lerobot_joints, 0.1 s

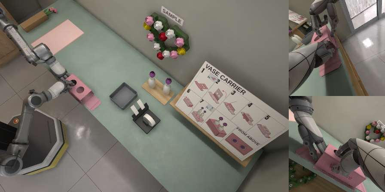R joints 21 24 -56 110 -12 -52 49, 582 14 851, 37 21 -91, 80 43 42, 20, tips 16 32 134, 25 70 135, 6 66 136, -11 45 64. L joints 39 53 -72 112 48 -34 15, 543 125 783, -2 -9 -100, -53 85 -7, 39, tips 30 -105 101, 29 -155 104, 6 -165 110, -19 -157 105. Torso joints 761. Base. Camera 858 -641 1930, 13 38 -91, 95 -32 0
{"right_j1.pos": 21.5, "right_j2.pos": 23.5, "right_j3.pos": -55.8, "right_j4.pos": 109.6, "right_j5.pos": -11.6, "right_j6.pos": -51.9, "right_j7.pos": 49.5, "right_grip.pos": 19, "right_thumb_x.pos": 15.6, "right_thumb_y.pos": 32.3, "right_thumb_z.pos": 134.1, "right_index_x.pos": 25.4, "right_index_y.pos": 70.4, "right_index_z.pos": 135.4, "right_middle_x.pos": 6.5, "right_middle_y.pos": 66.5, "right_middle_z.pos": 135.6, "right_ring_x.pos": -10.7, "right_ring_y.pos": 44.8, "right_ring_z.pos": 63.8, "left_j1.pos": 39.2, "left_j2.pos": 53.0, "left_j3.pos": -71.5, "left_j4.pos": 111.8, "left_j5.pos": 48.4, "left_j6.pos": -34.5, "left_j7.pos": 14.5, "left_grip.pos": 38, "left_thumb_x.pos": 30.4, "left_thumb_y.pos": -104.5, "left_thumb_z.pos": 101.1, "left_index_x.pos": 29.1, "left_index_y.pos": -154.9, "left_index_z.pos": 104.4, "left_middle_x.pos": 5.5, "left_middle_y.pos": -165.2, "left_middle_z.pos": 110.0, "left_ring_x.pos": -19.0, "left_ring_y.pos": -156.6, "left_ring_z.pos": 105.3, "t1.pos": 760.6, "forward.pos": 0.0, "left.pos": 0.0, "turn_left.pos": 0.0}

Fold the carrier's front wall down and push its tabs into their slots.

{"right_j1.pos": 21.5, "right_j2.pos": 23.6, "right_j3.pos": -55.6, "right_j4.pos": 109.8, "right_j5.pos": -11.7, "right_j6.pos": -51.8, "right_j7.pos": 49.5, "right_grip.pos": 4, "right_thumb_x.pos": 17.6, "right_thumb_y.pos": 37.6, "right_thumb_z.pos": 133.2, "right_index_x.pos": 25.3, "right_index_y.pos": 67.7, "right_index_z.pos": 134.6, "right_middle_x.pos": 6.2, "right_middle_y.pos": 64.6, "right_middle_z.pos": 134.8, "right_ring_x.pos": -10.8, "right_ring_y.pos": 44.5, "right_ring_z.pos": 64.9, "left_j1.pos": 40.1, "left_j2.pos": 52.7, "left_j3.pos": -72.3, "left_j4.pos": 111.5, "left_j5.pos": 49.4, "left_j6.pos": -36.0, "left_j7.pos": 14.6, "left_grip.pos": 23, "left_thumb_x.pos": 30.4, "left_thumb_y.pos": -105.1, "left_thumb_z.pos": 100.8, "left_index_x.pos": 29.9, "left_index_y.pos": -154.3, "left_index_z.pos": 104.8, "left_middle_x.pos": 4.3, "left_middle_y.pos": -154.2, "left_middle_z.pos": 121.1, "left_ring_x.pos": -19.0, "left_ring_y.pos": -156.4, "left_ring_z.pos": 105.0, "t1.pos": 760.6, "forward.pos": 0.0, "left.pos": 0.0, "turn_left.pos": 0.0}
